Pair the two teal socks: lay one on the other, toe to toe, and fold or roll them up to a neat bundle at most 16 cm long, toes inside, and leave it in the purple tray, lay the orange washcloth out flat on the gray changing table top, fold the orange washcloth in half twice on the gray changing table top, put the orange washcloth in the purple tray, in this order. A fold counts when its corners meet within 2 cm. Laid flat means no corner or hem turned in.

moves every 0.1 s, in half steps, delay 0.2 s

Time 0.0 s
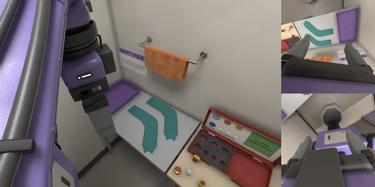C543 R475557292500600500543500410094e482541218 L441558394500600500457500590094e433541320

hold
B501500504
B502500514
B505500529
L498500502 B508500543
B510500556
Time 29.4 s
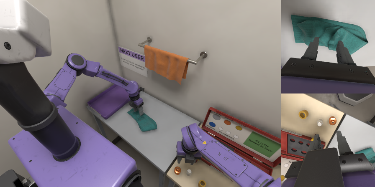C543 R538677316500600500401500515045e568595243 L478698416510599490570486430048e408593403

L462504542e482506503
hold
hold
hold
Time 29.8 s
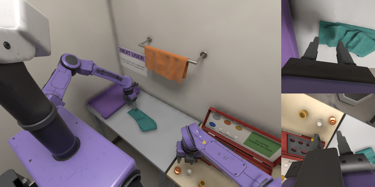C543 R538677316500600500401500515045e568595243 L470698424507599492570489430048e403594403

hold
hold
hold
L498532504502506500500
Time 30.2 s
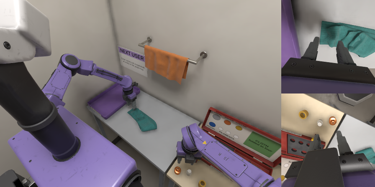C543 R538677316500600500401500515045e568595243 L470698425507599492570490430048e404594403

L496562506502514498500
L494580506500514498500
L496576506500512498500
L498554504
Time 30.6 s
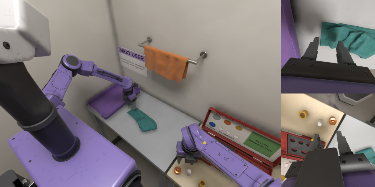C543 R538677316500600500401500515045e568595243 L469705425507599492567490426048e405598404

L500530500502502500487
L502514498
L506508492500500500488
L506508492
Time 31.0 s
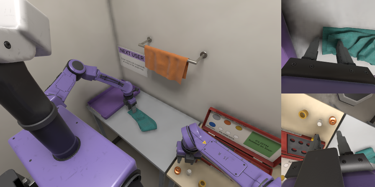C543 R538677316500600500401500515045e568595243 L469711426507599493565490425035e407602404

L506510492500500500488
L506510492
L504512492500500502487
L505512490
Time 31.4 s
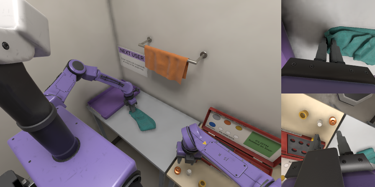C543 R538677316500600500401500515045e568595243 L470711425508599493565489425012e408602404

L506510492
L504494492
L502478494
L502476496
